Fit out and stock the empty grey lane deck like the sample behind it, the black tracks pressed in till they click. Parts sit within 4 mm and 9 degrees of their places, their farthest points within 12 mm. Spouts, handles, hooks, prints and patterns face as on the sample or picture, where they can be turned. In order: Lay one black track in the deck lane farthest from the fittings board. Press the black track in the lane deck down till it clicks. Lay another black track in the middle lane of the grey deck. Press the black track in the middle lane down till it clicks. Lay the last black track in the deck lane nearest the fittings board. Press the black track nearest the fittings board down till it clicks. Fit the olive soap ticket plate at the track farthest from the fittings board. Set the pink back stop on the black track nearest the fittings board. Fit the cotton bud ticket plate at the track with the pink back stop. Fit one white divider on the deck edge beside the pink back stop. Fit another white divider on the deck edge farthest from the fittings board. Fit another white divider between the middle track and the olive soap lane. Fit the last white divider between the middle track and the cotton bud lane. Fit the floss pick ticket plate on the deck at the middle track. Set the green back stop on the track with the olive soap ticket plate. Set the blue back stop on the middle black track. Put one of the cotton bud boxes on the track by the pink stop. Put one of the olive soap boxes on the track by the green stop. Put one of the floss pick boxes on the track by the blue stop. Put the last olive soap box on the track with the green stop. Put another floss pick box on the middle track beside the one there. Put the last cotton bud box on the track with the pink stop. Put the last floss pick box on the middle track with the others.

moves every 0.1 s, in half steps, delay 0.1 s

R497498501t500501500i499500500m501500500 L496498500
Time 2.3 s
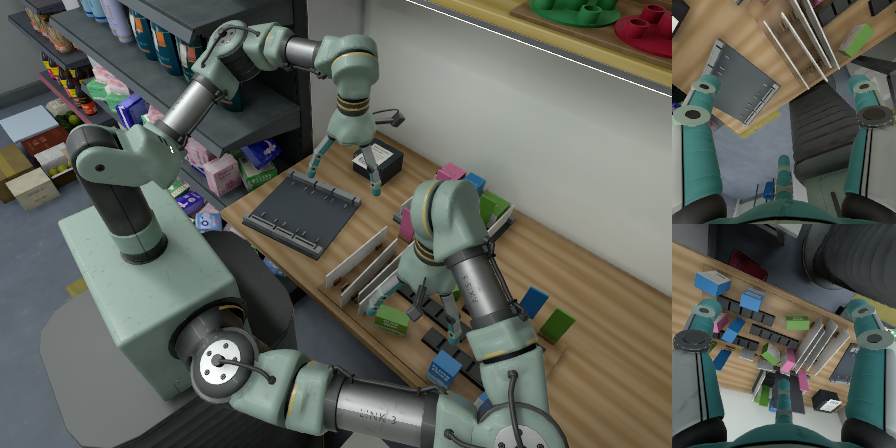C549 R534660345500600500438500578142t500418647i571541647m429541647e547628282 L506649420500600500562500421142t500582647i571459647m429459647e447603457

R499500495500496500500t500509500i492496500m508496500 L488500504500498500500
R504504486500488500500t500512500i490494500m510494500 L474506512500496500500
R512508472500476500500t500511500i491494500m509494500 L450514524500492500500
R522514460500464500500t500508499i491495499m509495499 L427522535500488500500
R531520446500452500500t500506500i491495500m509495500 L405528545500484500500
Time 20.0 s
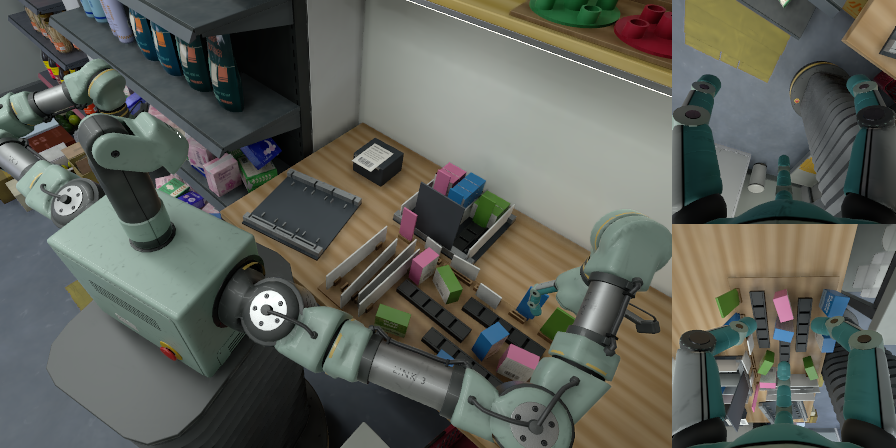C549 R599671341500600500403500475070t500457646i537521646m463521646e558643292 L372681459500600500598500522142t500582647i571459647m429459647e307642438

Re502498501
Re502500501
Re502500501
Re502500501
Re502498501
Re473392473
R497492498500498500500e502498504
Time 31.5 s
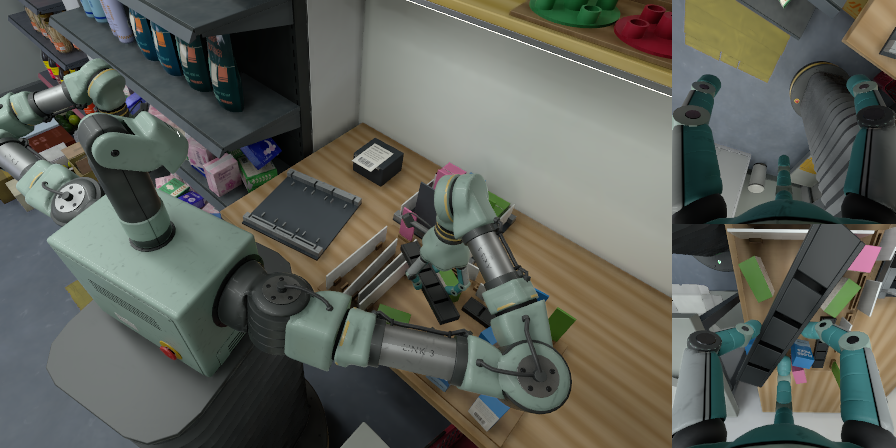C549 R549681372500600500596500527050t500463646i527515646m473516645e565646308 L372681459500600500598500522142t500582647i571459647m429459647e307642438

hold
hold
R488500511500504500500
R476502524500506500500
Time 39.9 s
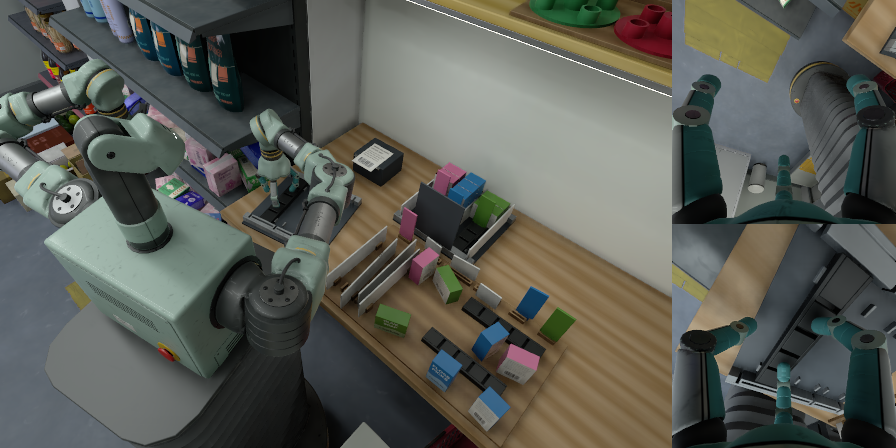C549 R456723476502600499586498449070t500457646i537521645m463521645e496662420 L371681459500600500598500522142t500582647i571459647m429459647e308642439

R502506497m500501503
R502494497i500500503m500501503
R504486495m500501503
R502484494
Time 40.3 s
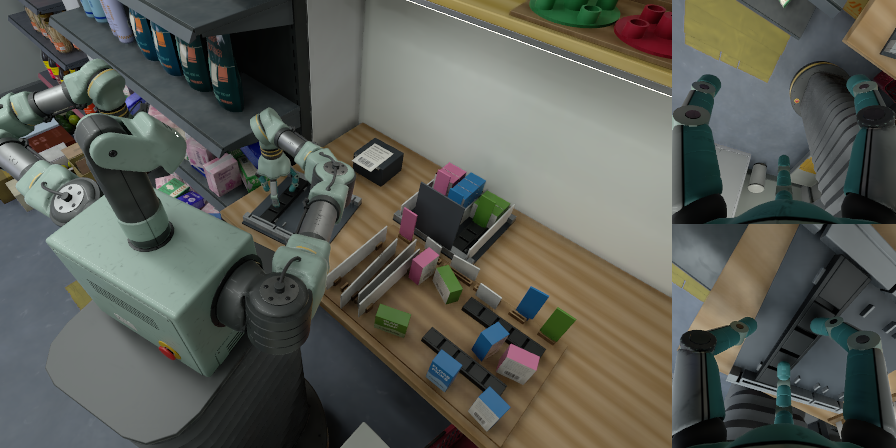C549 R456722476501600499586498449069t500457646i536521647m463521647e497661420 L371681459500600500598500522142t500582647i571459647m429459647e308642439

hold
Ri500500499m501499499
Ri500500498m500499498
hold
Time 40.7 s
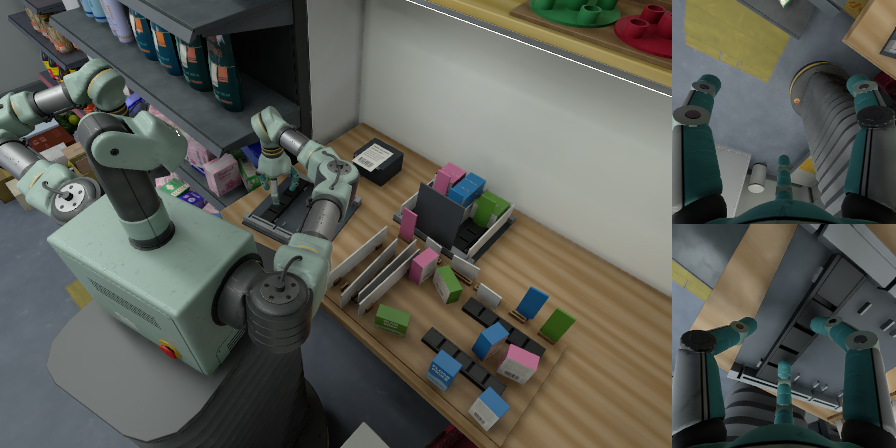C549 R456721476500600500586500449069t500457646i537521648m463522648e498661420 L371681459500600500598500522142t500582647i571459647m429459647e307642439

hold
R502482497
R507466491500502500500
R528460471502510501500e540490491
R549464447500522500500e573500476
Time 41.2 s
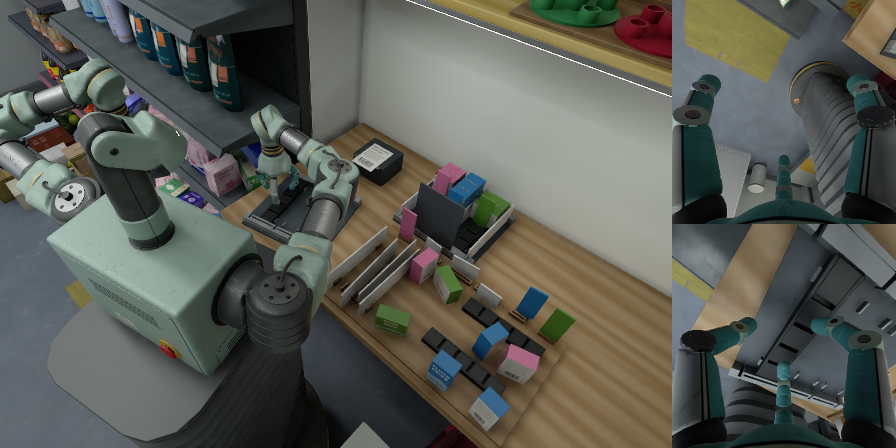C549 R456719476500600500586500448070t500457646i537521647m463521647e499659420 L371681459500600500598500522142t500582647i571459647m429459647e307642439

R575474422500532500500e604512460
R590478406500538500500e615516448
R599482398500540500500e623514435
R601482396500542500500e618510428
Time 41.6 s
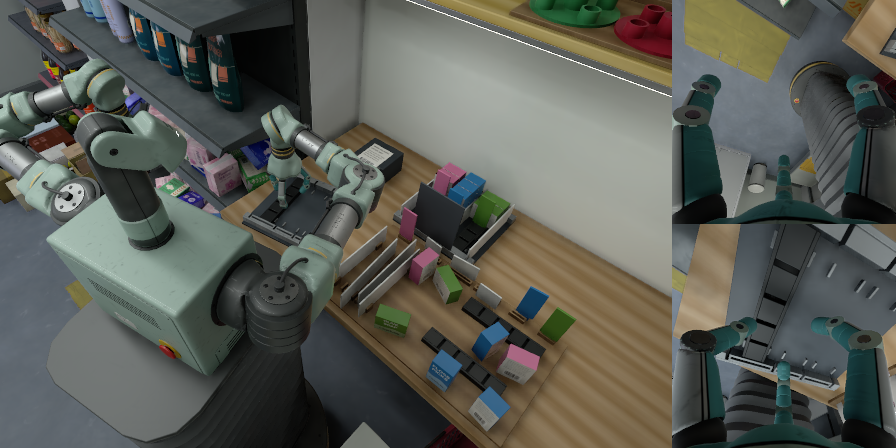C549 R466714466500600500577500436070t500457646i537521646m463521647e515660414 L371681459500600500598500522142t500582647i571459647m429459647e307642439

R601482396498542499500e609508423
R601482396497542500500e604506417
R601482396497542500500e599506410
R601482396499542502500e596506402
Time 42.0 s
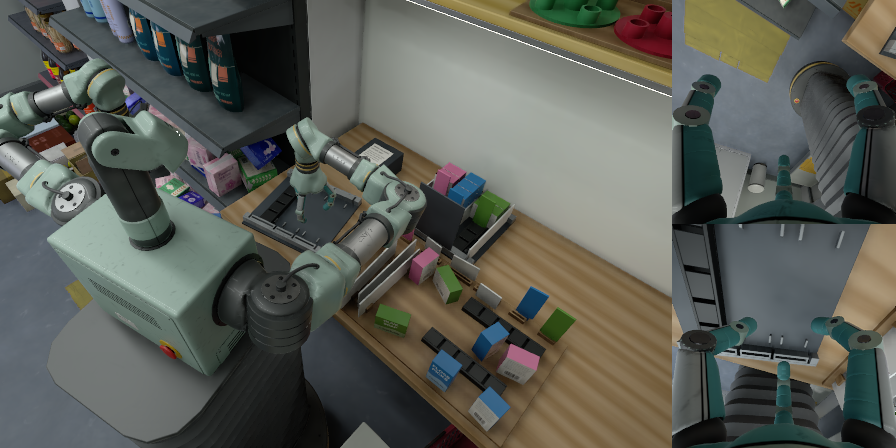C549 R483711449500600501559500420070t500457646i537521646m463521647e534662401 L371681459500600500598500522142t500582647i571459647m429459647e307642438

R601480396500542500500e585508399
R601480396498540499500
R601482396498540499500
R601482396498542499500
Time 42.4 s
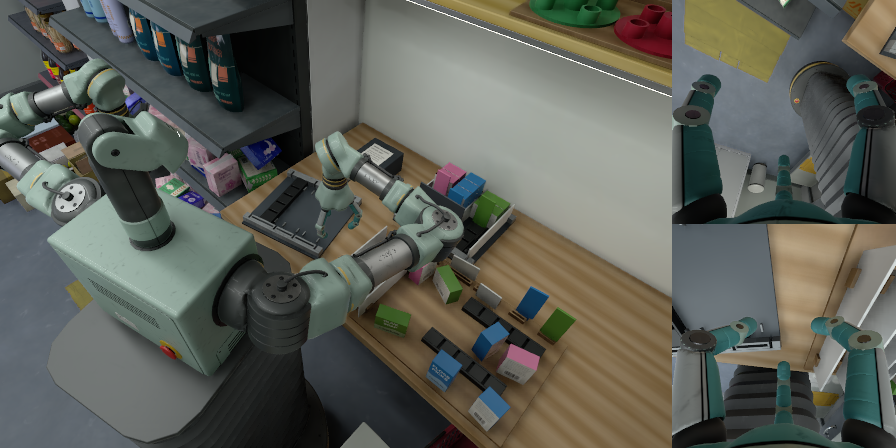C549 R500708432500600501538501408070t500457646i537521646m463521647e550663384 L371681459500600500598500522142t500582647i571459647m429459647e307642438

R601482396500542500500
R601482396500542500500
R601482396499542502500
R602482400497542500500
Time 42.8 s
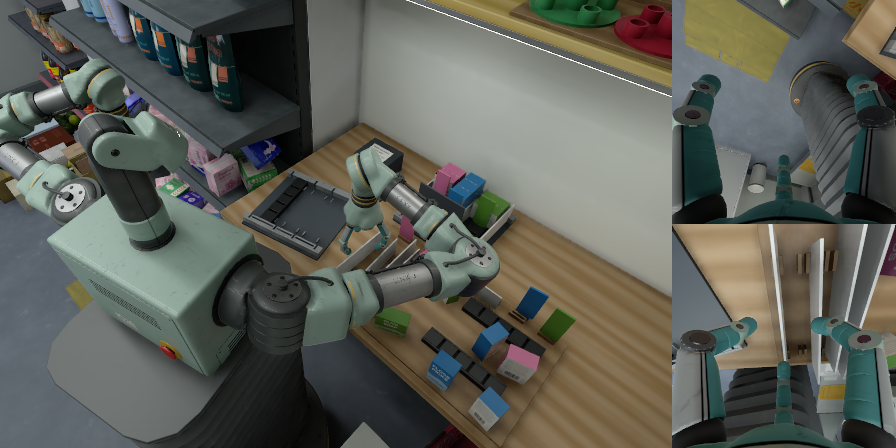C549 R517706415500600501515501401070t500457646i537521646m463521647e561662362 L371681459500600500598500522142t500582647i571459647m429459647e307642438

R604482404497542500500
R611482409498542499500e517482366
R616480416500542500500
R621480422500542500500
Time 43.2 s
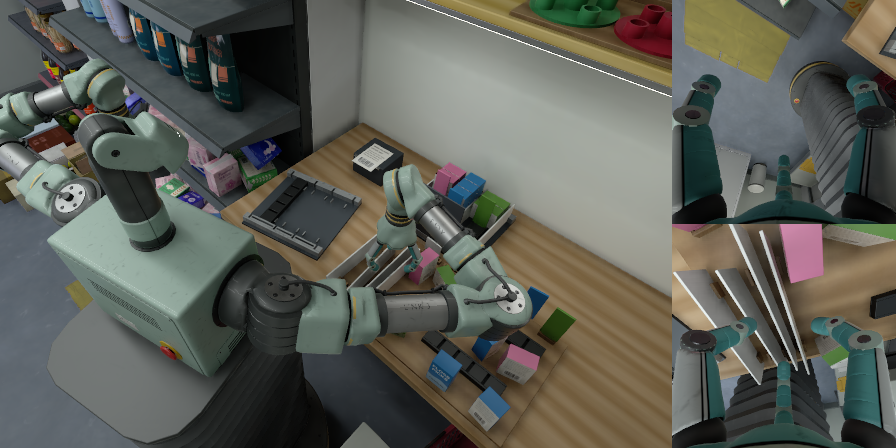C549 R534703399500600500491500400070t500457646i537521646m463521647e567659339 L371681459500600500598500522142t500582647i571459647m429459647e307642438

R624480427500540500500
R624482430498540499500
R624482430500540497500
R623482432500542497500
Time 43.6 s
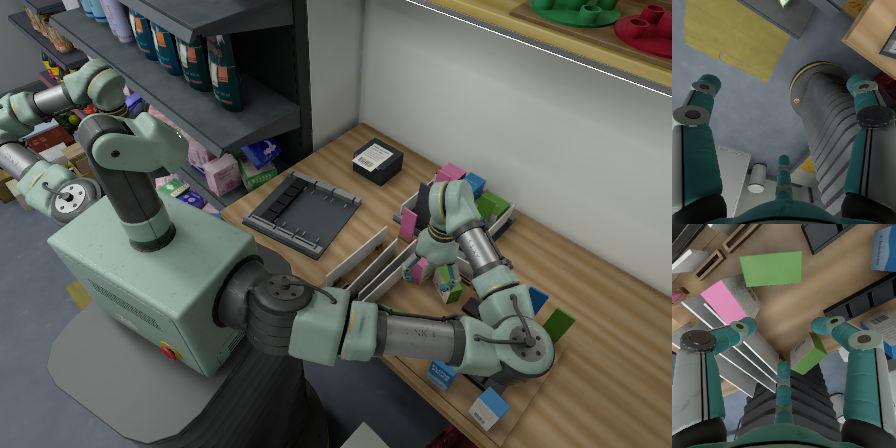C549 R554700387499600500468500405070t500457646i537521646m463521647e566654319 L371681459500600500598500522142t500582647i571459647m429459647e307642438

R624482430500542497500
R624482430500542500500
R623490432500540500500
R617506437500538500500
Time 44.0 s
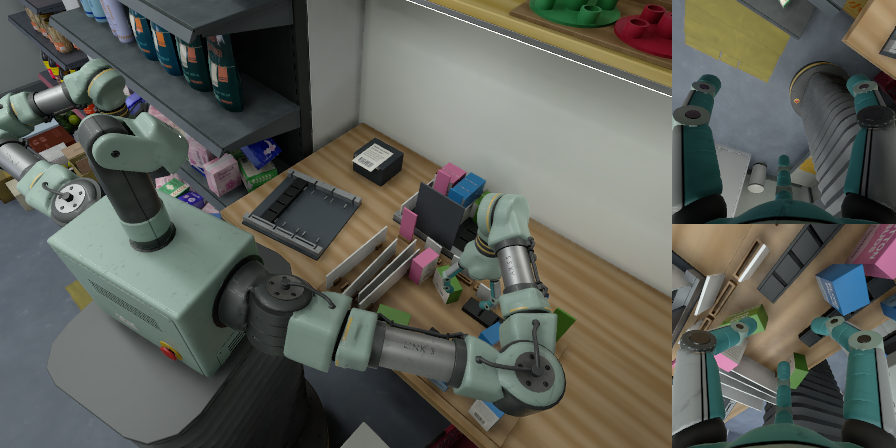C549 R575698376500600500446500416070t500457646i537521646m463521647e564650307 L372681459500600500598500522142t500582647i571459647m429459647e307642438

R590546451500530497500
R557586466500520497500
R526606483
R509602492
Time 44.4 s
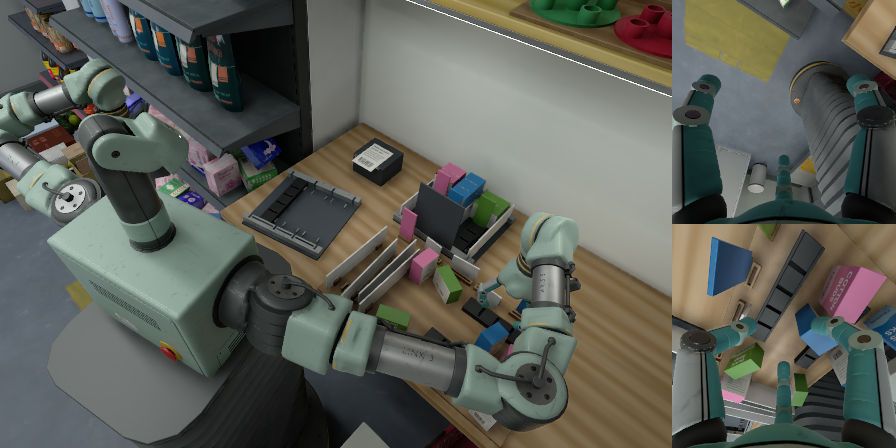C549 R592703367499600500431500427070t500457646i537521646m463521647e563650303 L372681459500600500598500522142t500582647i571459647m429459647e307642438

R500578497
R496556499
R496530499
hold
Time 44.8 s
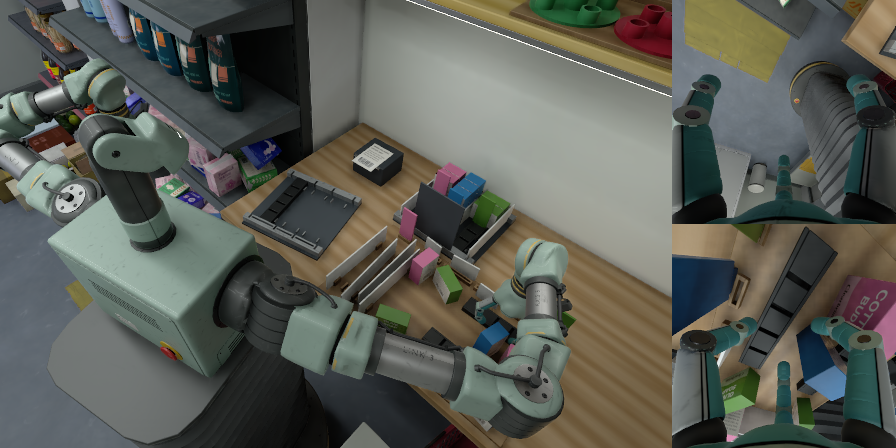C549 R593718366500600500430500428070t500457646i537521646m463521647e563653303 L372681459500600500598500522142t500582647i571459647m429459647e307642438

hold
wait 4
R497496500
hold
hold
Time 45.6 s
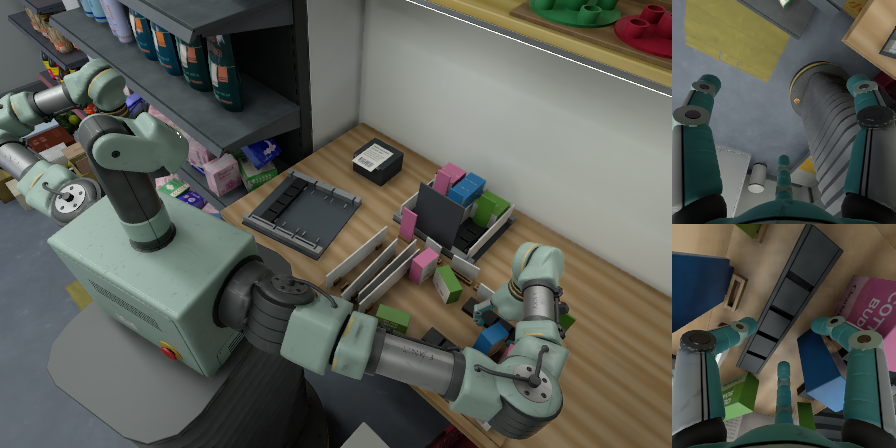C549 R593720366500600500430500429070t500457646i537521646m463521647e563654303 L372681459500600500598500522142t500582647i571459647m429459647e307642438

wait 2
R498510503
R498522506
R498530506
R500530503
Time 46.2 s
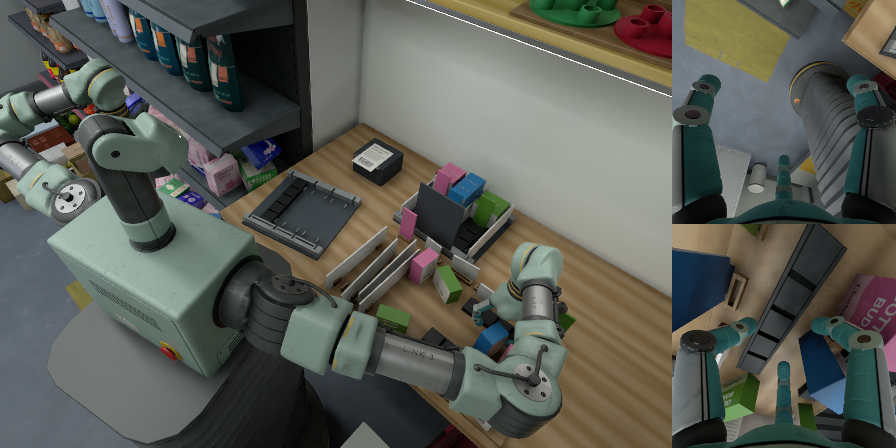C549 R593722367500600500430500428070t500457646i537521646m463521647e563654304 L372681459500600500598500522142t500582647i571459647m429459647e307642438

hold
R498510499
hold
hold
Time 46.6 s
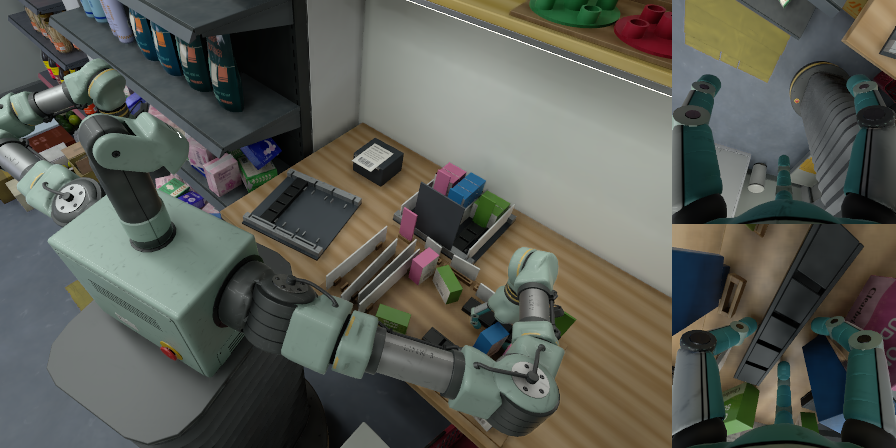C549 R593726367500600500430500429070t500457646i537521646m463521647e563656304 L372681459500600500598500522142t500582647i571459647m429459647e307642438

hold
Rt500504500i497498500m504498500
Rt500512500i490494500m511494500
Rt500503500i496497500m505498499
Rt500507499i491495498m509495498
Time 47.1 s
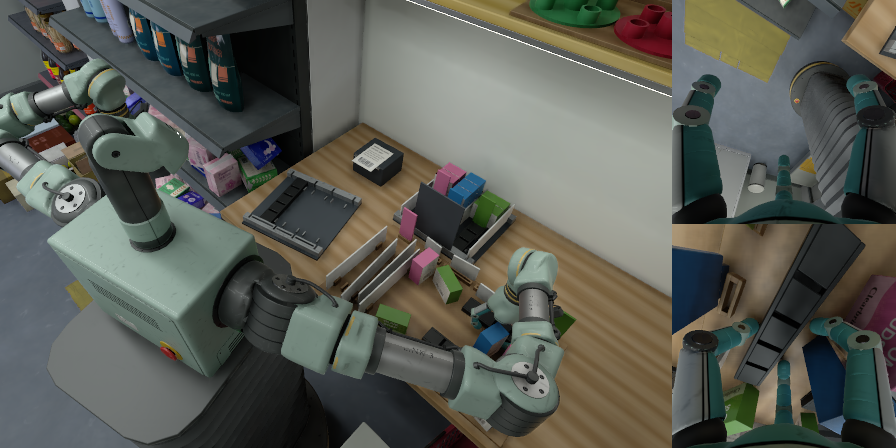C549 R593726367500600500430500428062t500462647i534520647m466519647e563656304 L372681459500600500598500522142t500582647i571459647m429459647e307642438

Rt500509497i488493496m512492496
Rt500510497
R498494499t500512497i491493497m511492496
R498480499i494494498m509492497
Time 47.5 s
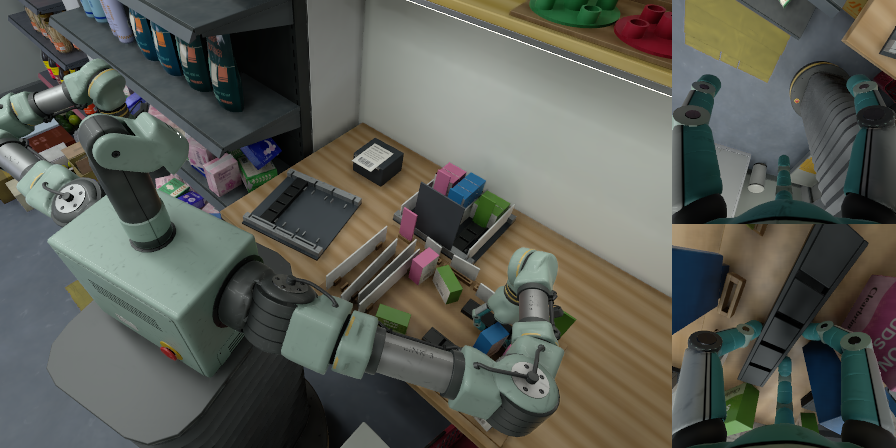C549 R593726367500600500430500428049t500464646i525516645m473517646e563656304 L372681459500600500598500522142t500582647i571459647m429459647e307642438

R498462499t500512497
R498434499t500511497i495493498m507491497
R497412500
R489390504500504500500
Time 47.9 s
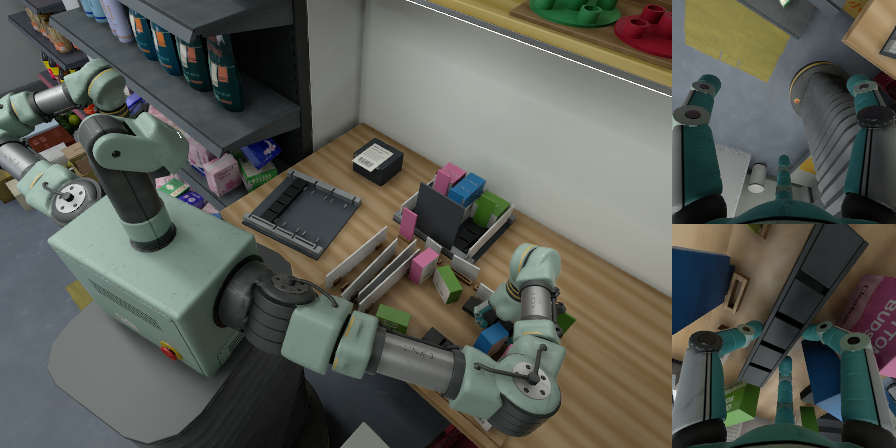C549 R593721368500600500430500428048t500465646i525516645m474517646e563655304 L372681459500600500598500522142t500582647i571459647m429459647e307642438

R474380513499508502500
R446392529500514500500
R418416545500522500500i495492498m506490497
R394452556500528500500
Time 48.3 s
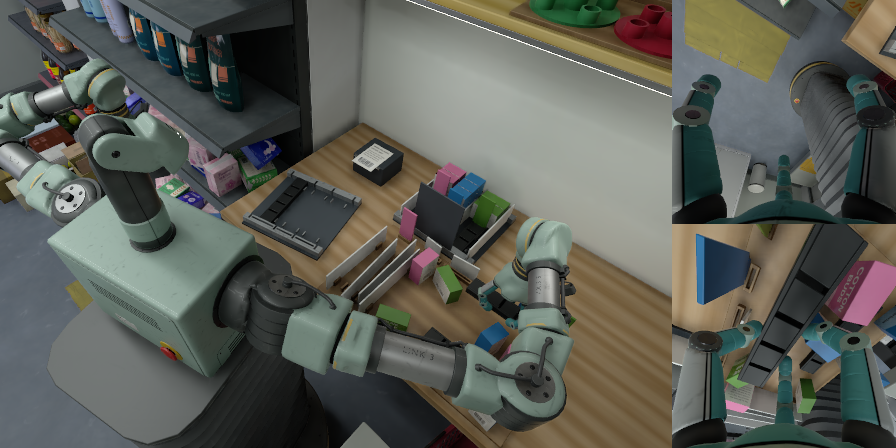C549 R590703369500600500428500431048t500465646i525516645m474517646e563651304 L372681459500600500598500522142t500582647i571459647m429459647e307642438

R383480563500532500500
R378500567499534502500
R377508568499534502500
R377510568499534502500i497492498m506490497
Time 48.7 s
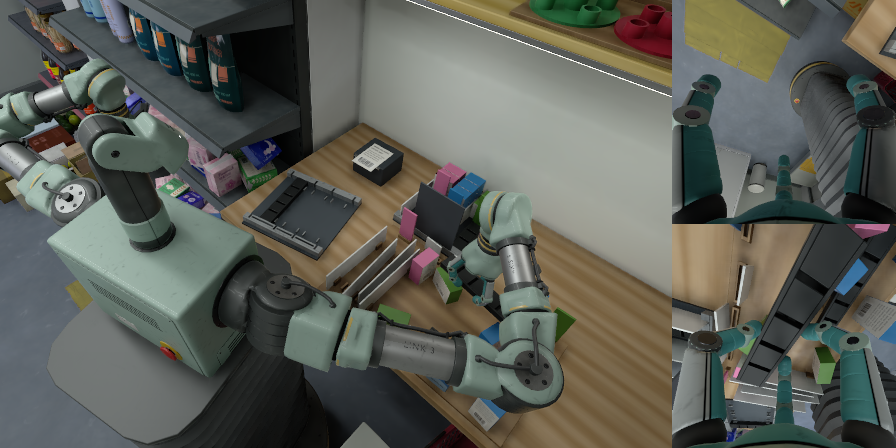C549 R572698380500600500417500444048t500464646i525516645m474516646e565652311 L372681459500600500598500522142t500582647i571459647m429459647e307642438

R377510568500534500500
R380510571500534500500
R382510575502536501500e500532612
R384510579502536501500e495518622
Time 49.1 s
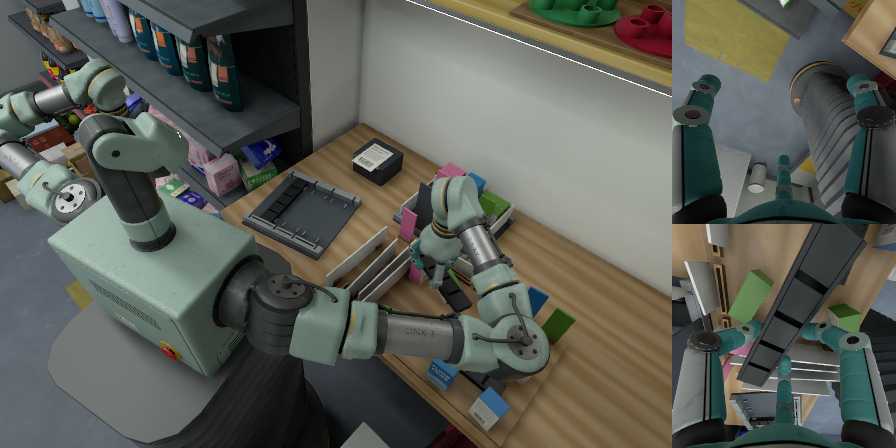C549 R552700391500600499408500462049t500464646i526515645m474516646e567658325 L372681459500600500598500522142t500582647i571459647m429459647e307642438

R387510581502536501500e490510625
R390508587500534500500i498493499m505490497e483504634
R393508589500534500500e475504634
R398508596500534500500e465502638
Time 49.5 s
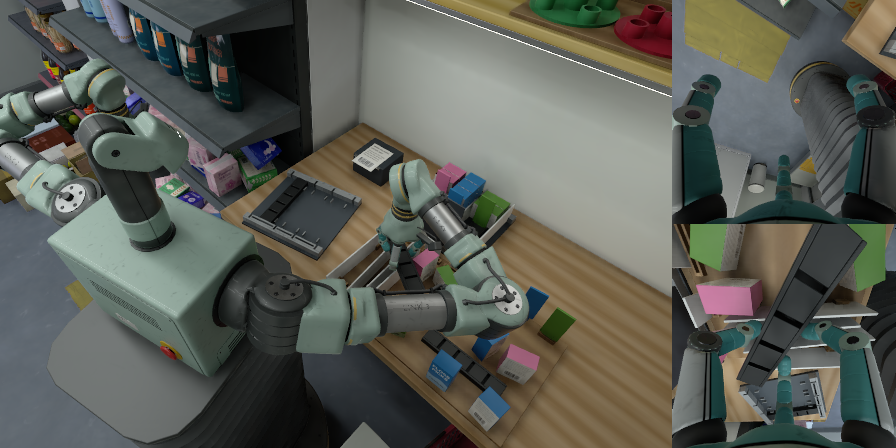C549 R533702405500600500402500481049t500464646i526515645m474516646e565661346 L371681459500600500598500522142t500582647i571459647m429459647e307642438

R402508598502536501500e457502632
R405510601502536501500e448500630
R406510599502536501500e439502625
R408510600500534500500e430500623
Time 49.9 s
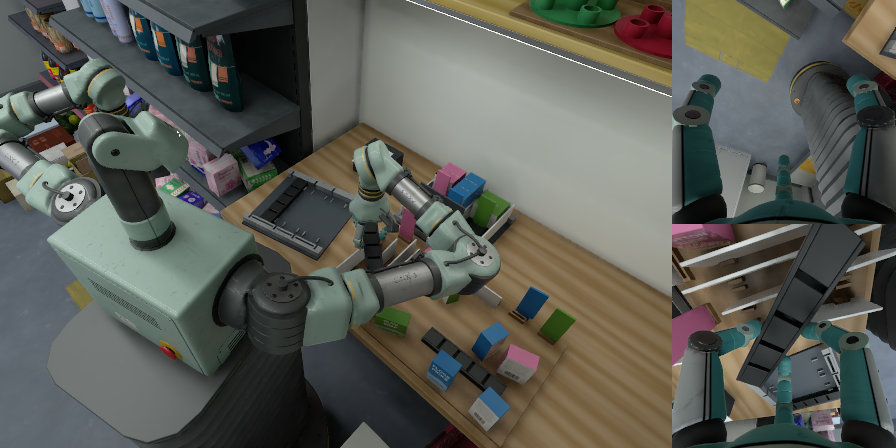C549 R516704422500600500400500501049t500464646i526515646m474516646e559661368 L371681459500600500598500522142t500582647i571459647m429459647e307642438

R408508600500534500500e426498615
R408508603501534498500e420494610
R406510602503534500500e411496606
R408508603503534500500e407496597
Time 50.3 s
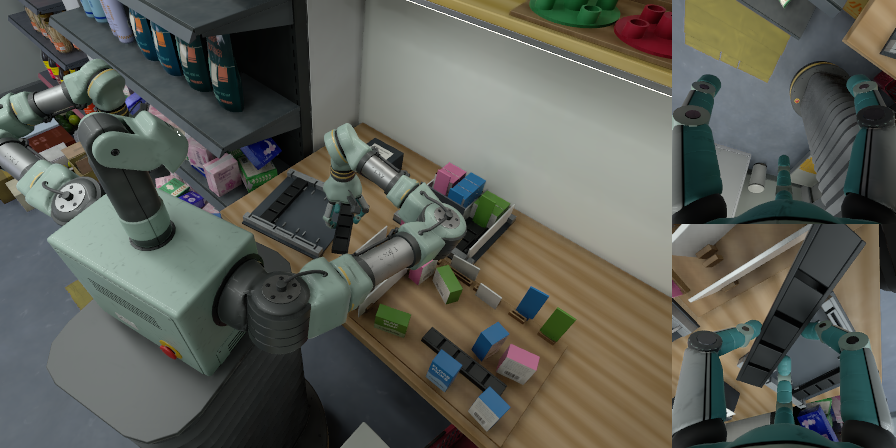C549 R501706439500600499402500521049t500464646i526515646m474516646e547661388 L371681459500600500598500522142t500582647i571459647m429459647e307642438

R408510600502534501500e402494591
R412514598502534501500e396494586
R415520594502532501500
R430534575503526500500
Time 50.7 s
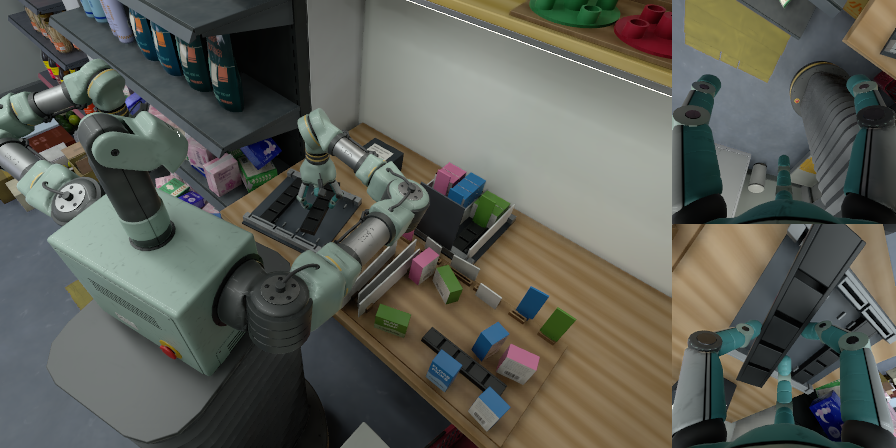C549 R485708457499600499408500540049t500464646i526515646m474516646e531659404 L371681459500600500598500522142t500582647i571459647m429459647e307642438

R449550554503520500500e426520541
R472554529e454522522
R487546513
R497526500
